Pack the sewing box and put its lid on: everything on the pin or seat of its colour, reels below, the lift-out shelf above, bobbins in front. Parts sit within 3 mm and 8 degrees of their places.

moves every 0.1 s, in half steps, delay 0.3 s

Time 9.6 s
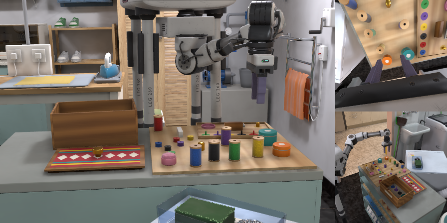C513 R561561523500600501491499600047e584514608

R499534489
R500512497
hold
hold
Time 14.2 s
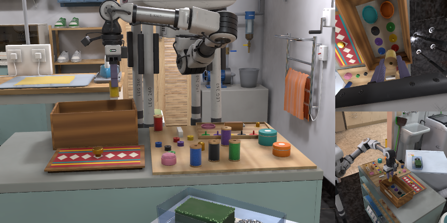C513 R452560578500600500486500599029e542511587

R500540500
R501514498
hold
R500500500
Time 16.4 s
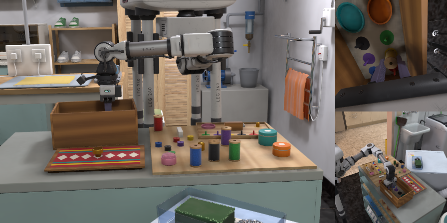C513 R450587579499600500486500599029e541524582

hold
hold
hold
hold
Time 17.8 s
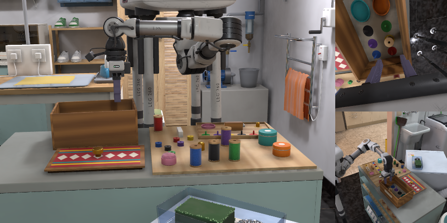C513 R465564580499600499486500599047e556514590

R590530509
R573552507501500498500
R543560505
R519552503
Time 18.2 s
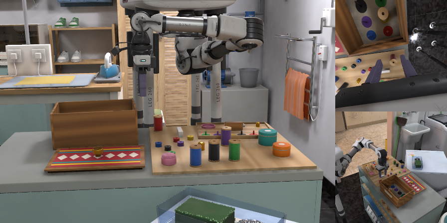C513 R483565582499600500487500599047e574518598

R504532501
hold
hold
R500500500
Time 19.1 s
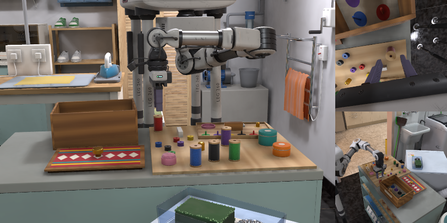C513 R491577583500600500486500599047e580524601

R500532500
R500526500
R500516500
R500510500500500500460
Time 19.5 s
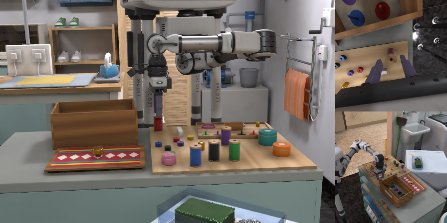C513 R491584583500600500486500599047e580527600

R500504500500500500460
R500504500500500500460
hold
R500500500500500500465
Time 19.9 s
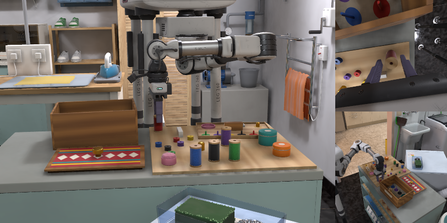C513 R491586583500600500486500599047e580528600

hold
hold
hold
hold
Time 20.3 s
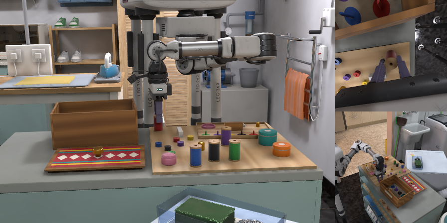C513 R491587583500600500487500599029e580528600

R500466500
R498428499
R493400499
R482392500
R459396496
R434408494
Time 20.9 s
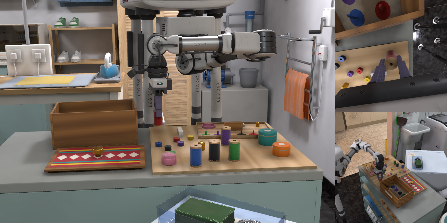C513 R490574583500600500486500599029e579522601

R414424492
R404442492
R406484493
R419530493
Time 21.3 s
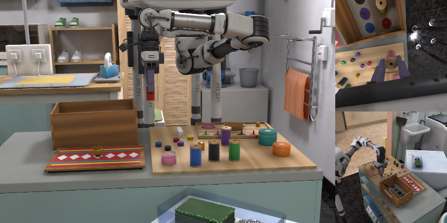C513 R478554581500600500486500599029e566510596

R450576494e462532470
R481602497e491548477
R500598500e506546484
R503576500
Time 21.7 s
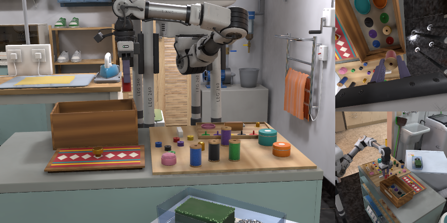C513 R463556580501600500486500599029e551510590

R500542500
R500516500
hold
hold
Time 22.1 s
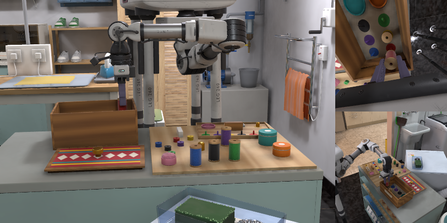C513 R462574580500600500487500599029e552517587

R502502501
R502506501497500500500
R503514500
R500518500
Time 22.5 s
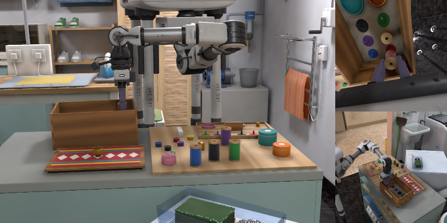C513 R462575580500600500487500599029e552517587

R500524500
R500526500
R500530500
R500532500
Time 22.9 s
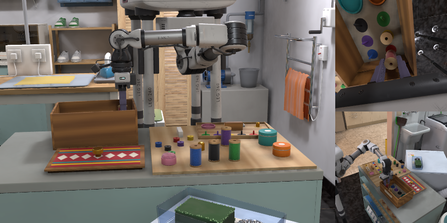C513 R462578580500600499486501599029e553519587

R500532500
R500526500
R500516500
R500508500500500500511
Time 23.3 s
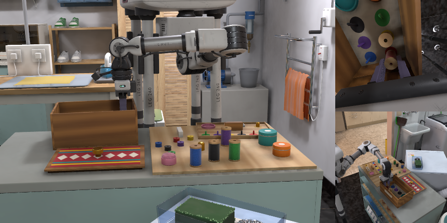C513 R462586580500600499487501599029e553521586

R500504500
hold
hold
hold
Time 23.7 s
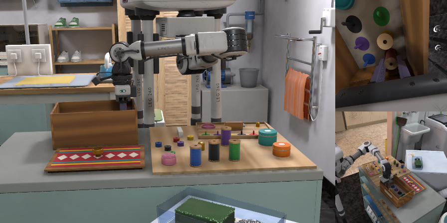C513 R462587580500600499487501599029e552523586

hold
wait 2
R500466500
R500432500
R501406496
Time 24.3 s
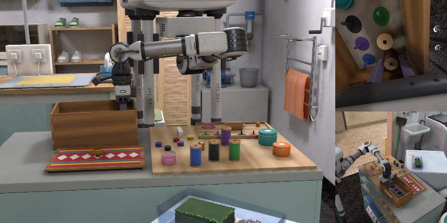C513 R462587580500600499487501599040e553523586

R508402488
R525416461
R546440434500500500507
R557468415
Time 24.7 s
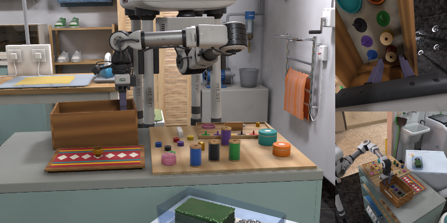C513 R463570579500600499487501599040e553515588

R563488409
R564502407
R562508406
R562512406
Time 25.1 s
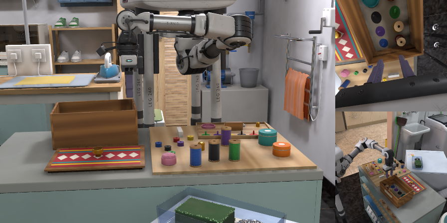C513 R474562563500600499487501599047e559514591

R561514407500500500500
R563514409
R564512407
R562512406
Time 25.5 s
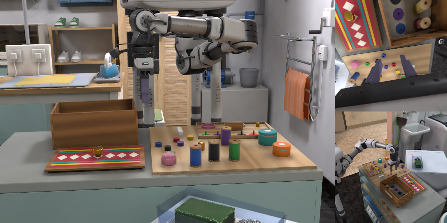C513 R487564544500600500487500599047e563519591

R561514405
R561516407
R561516407
R561522407
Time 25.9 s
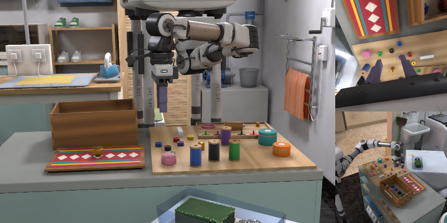C513 R500567524500600500486500599047e562522589

R556526411
R542534433
R527538457
R513526479
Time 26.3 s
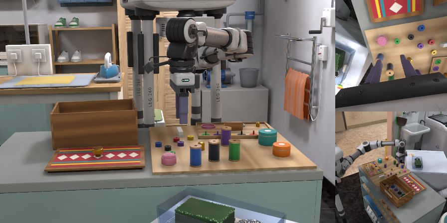C513 R512570508500600501486499599047e554526585

hold
hold
R497500500
hold
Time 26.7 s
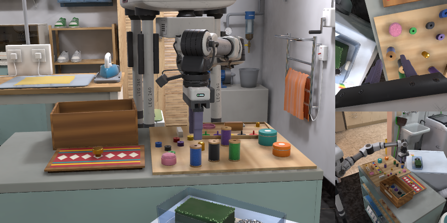C513 R517576500500600500487500599047e550529583

hold
R502512501
R504524501
R504534501
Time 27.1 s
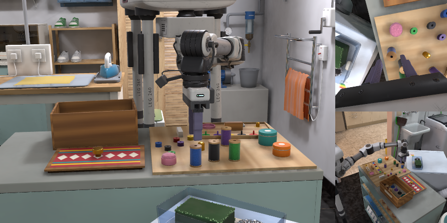C513 R517576500500600500487500599047e551529583

R503536500
R500532500
R500528500
R500518500
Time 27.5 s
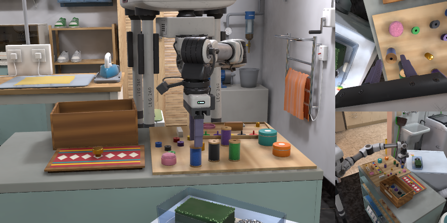C513 R517583500500600500486500599047e552532583

R500510500500500500460
R500504500500500500460
R500504500500500500460
hold
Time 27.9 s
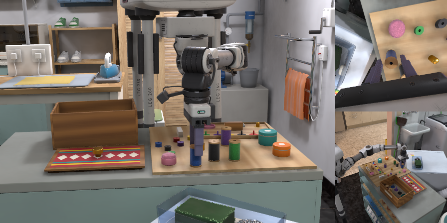C513 R517587500500600500487500599047e553534583

R500500500500500500465
hold
hold
hold
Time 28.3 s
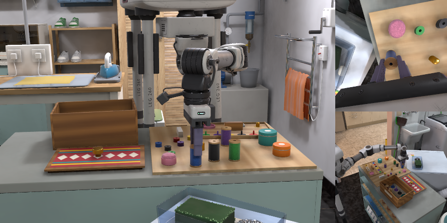C513 R517587500500600500487500599029e553534583

R500500500
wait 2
R491474511
R479448524
R460436547
R445444567
R436450577
R434454580
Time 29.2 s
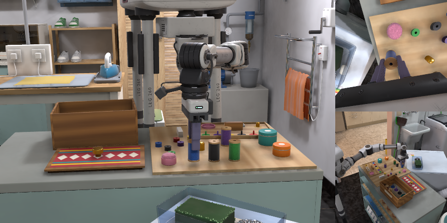C513 R513579505500600499486501599029e555530585

R431456580
R432458582
R432458582
R432458582503500500500
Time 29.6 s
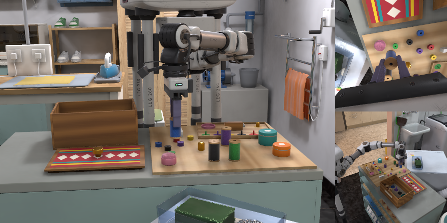C513 R501570519500600499487501599029e559523588

R430458582
R430460582
R430466582
R430474582e473484495
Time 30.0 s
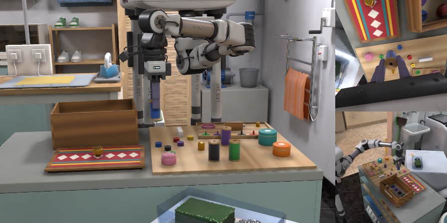C513 R487561536500600499486501599029e558517590

R430492582
R436516577
R456556552
R480586523
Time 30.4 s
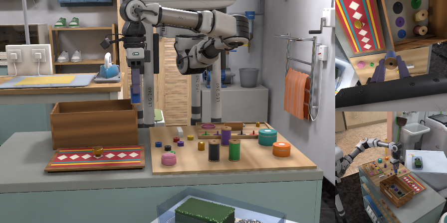C513 R472555553500600499486501599029e553513589

R496590505
R500570500
R500538500
hold
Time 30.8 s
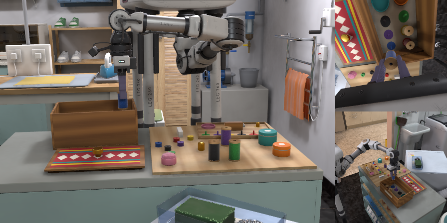C513 R464569562500600500487500599029e551518587

R500500500
hold
R500500500
R502504501
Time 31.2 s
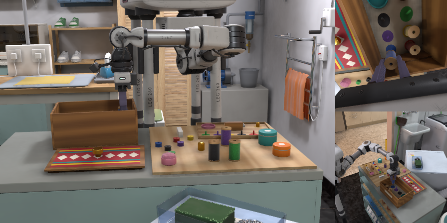C513 R464574562500600500486500599029e552520586

R502508501
R502514501
R500520500
R500524500
R500528500
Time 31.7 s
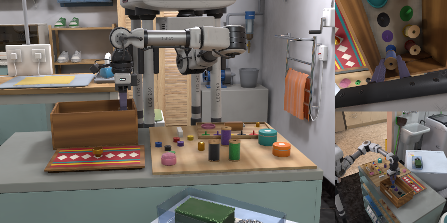C513 R465576563500600500487500599029e552521586

R500532500
R500534500
R501530498
R500524500
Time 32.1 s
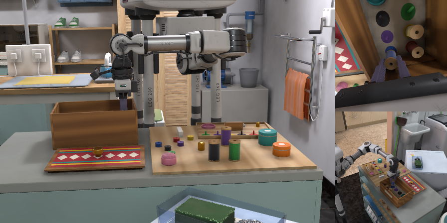C513 R465583562500600500487500599029e552524585

R500516500
R500510500499498502511
hold
R500500500500500500500
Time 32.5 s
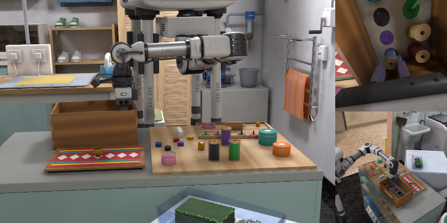C513 R465587562500600500487500599029e553526585

hold
hold
hold
hold
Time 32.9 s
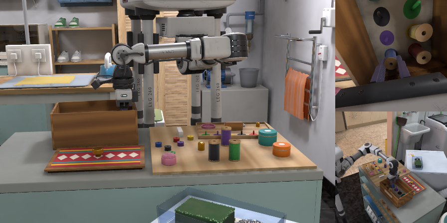C513 R464587562500600500486500599040e553526585

hold
R500468500
R500434500
R500406500
R504398498
R531406492
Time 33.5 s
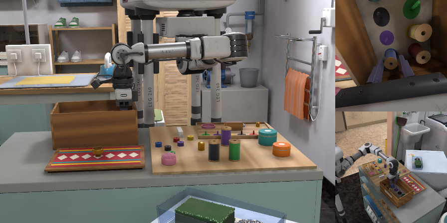C513 R464583562500600500486500599040e553523585

R558426484500500500507
R586458476
R600484473
R607502471
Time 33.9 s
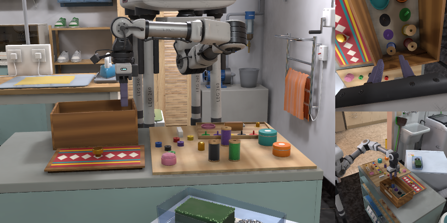C513 R469563561500600499486501599040e556515589

R607512473
R607516473
R606520472
R605520469
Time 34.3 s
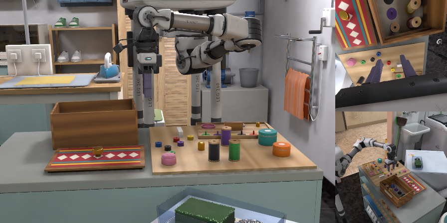C513 R489560556499600499486501599047e572517597

R606522472
R606522472
R606524472
R603528472
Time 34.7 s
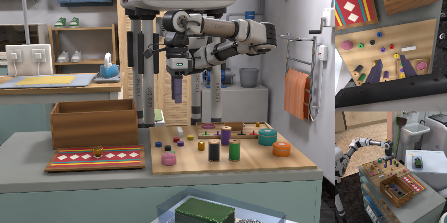C513 R514565549499600500486500599047e584522605

R597534473
R572538480
R546540487
R521526494
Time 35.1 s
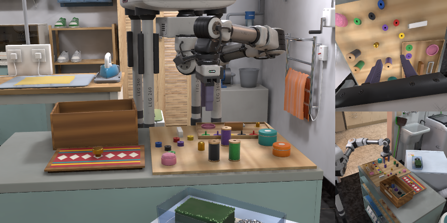C513 R536571544500600500486500599047e593527613

hold
hold
R499500502
R500504500
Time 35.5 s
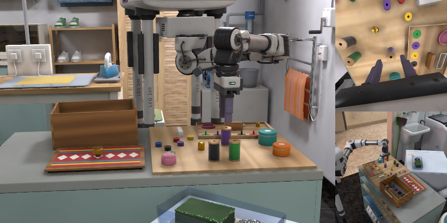C513 R542576542500600500486500599047e595530615

R503512500
R504522498
R503532497
R501536498
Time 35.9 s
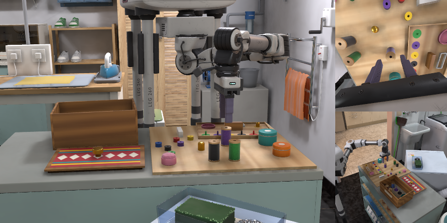C513 R542577542500600500486500599047e595530615

R499532502
R500526500
R500516500
R500510500500500500460
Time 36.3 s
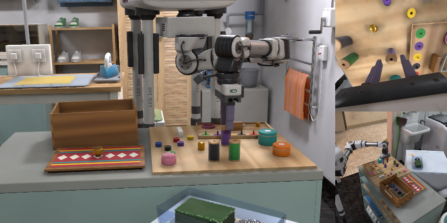C513 R543584542500600500486500599047e596533615

R500506500500500500460
R500504500500500500460
R500502500500500500462
hold
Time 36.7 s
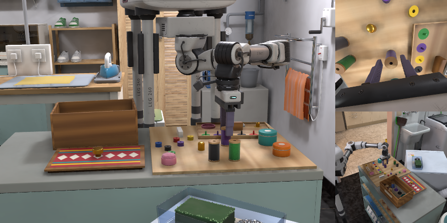C513 R543587542500600500486500599037e596535615

hold
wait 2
R487474502e495492496
R468450507e488478490
R439440513e476472476
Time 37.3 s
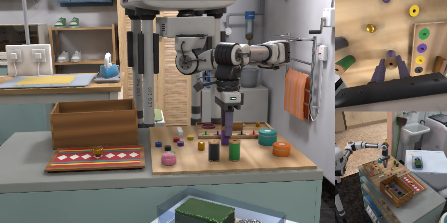C513 R543587542500600500486500599029e596535615

R415448519
R401454520
R400458522
R400462522
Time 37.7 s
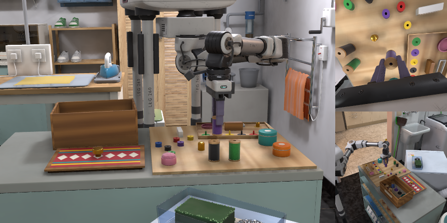C513 R531576544500600500486500599029e592530611

R397464522
R395464521
R397464522
R397464522
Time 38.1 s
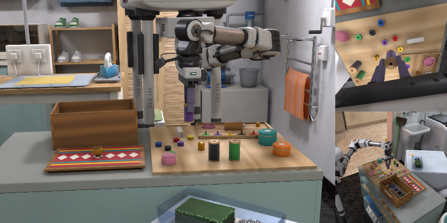C513 R507567549500600500486500599029e582524602

R397464522
R397464522
R397466522500502500500
R395472521
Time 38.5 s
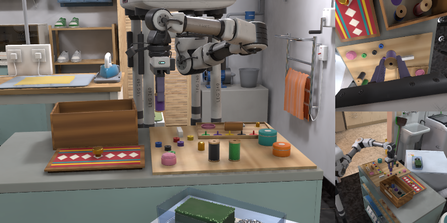C513 R485559554500600500486500599029e567517594

R395480521500500500500
R397498522
R405522521
R436560513
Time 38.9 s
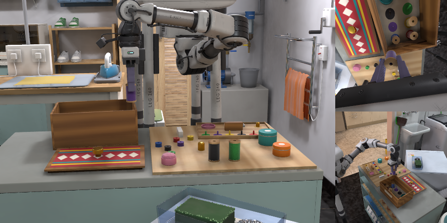C513 R466554558500600500487500599029e550512588

R472590505
R494590500
R500570500
R500536500
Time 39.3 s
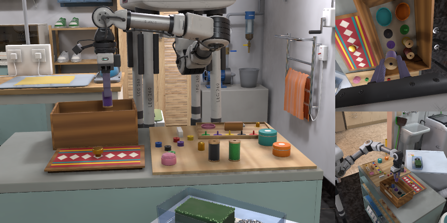C513 R452568561500600500487500599029e539516584

R500512500
hold
hold
R503504500
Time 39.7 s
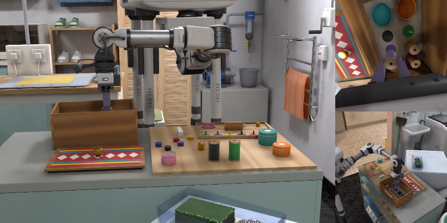C513 R452575561500600500487500599029e540520583

R503508500497500500500
R503514500
R500518500
R500524500
R500526500
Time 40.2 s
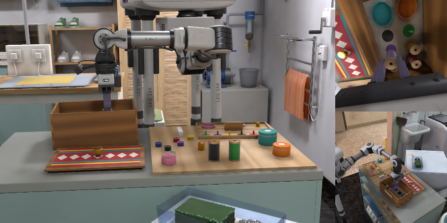C513 R452576561500600498487502599029e541521583

R500530500
R500532500
R500532500
R500526500
